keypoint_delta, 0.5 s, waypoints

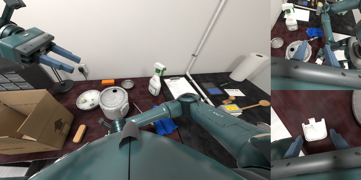R -129 559 148, -33 94 9, 25 0 97, 74. L -198 154 254, 81 58 4, 5 1 -100, 46. Base. Head -2 47. Camera 578, 0 74 68, 100 0 0

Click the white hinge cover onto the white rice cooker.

R500504500500500500500500500 B500500500
